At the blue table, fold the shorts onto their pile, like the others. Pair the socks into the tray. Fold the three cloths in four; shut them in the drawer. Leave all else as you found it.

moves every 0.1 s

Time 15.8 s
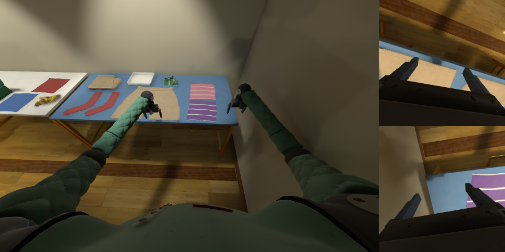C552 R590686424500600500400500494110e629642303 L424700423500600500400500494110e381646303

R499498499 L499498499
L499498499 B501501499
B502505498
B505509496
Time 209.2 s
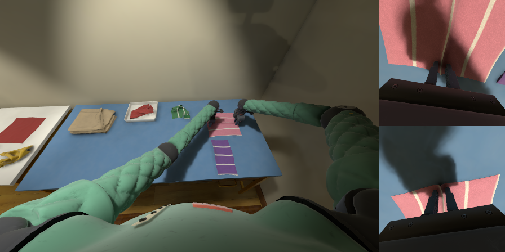C552 R600717422501600500507500400018e647594325 L542717418500600500507500400019e468648315

hold
L498503498500500499494
L498503499500500499497
hold
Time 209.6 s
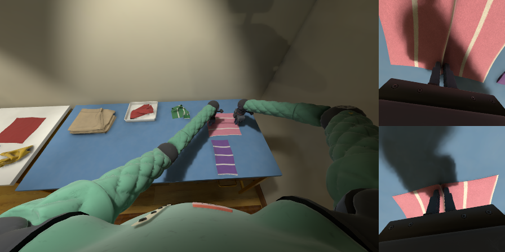C552 R600717422501600500507500400012e647594325 L542717418500600500507500400010e468648315

hold
R499503497500500500496 L499503498500500500497
hold
R499503498499500500497 L498503498500500500504
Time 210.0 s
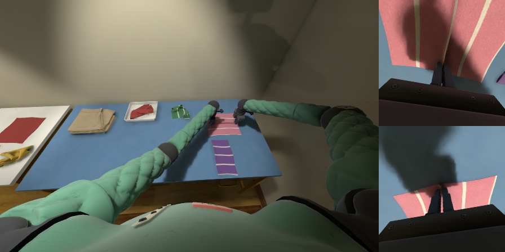C552 R600717422501600501507501400007e647594325 L542717418500600500507500400004e468648315

hold
L498503498500500500495
hold
hold
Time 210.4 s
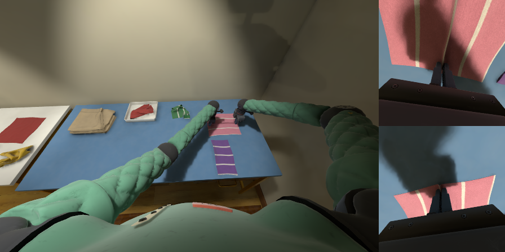C552 R600717422501600500507500400002e647594325 L542717418500600500507500400003e468648315

hold
hold
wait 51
R500494498 L499494498
R500484498 L498483498
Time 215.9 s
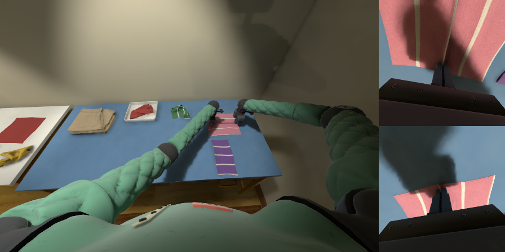C552 R600716421501600500507499400002e647594324 L542716417500600500507500400003e468648314

R499469498e505488500 L499469499
R498457497e508483499 L498458498
R498453495501501500500e509483498 L497454497501501500500
R497454493502502500500e510484495 L496455497501502500500
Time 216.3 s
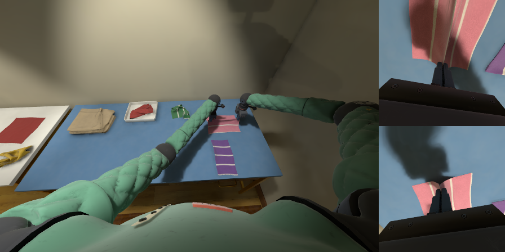C552 R599703420500600500507500400002e653585320 L541703416500600500507500400003e464649313

R495458489502504500500e510486494 L495458497502504500500
R494462486503506500500e511486492 L493461497503506500500
R491468479504508500500e513489488 L490468494504509500500
R487474472504510500500 L488474492505513500500
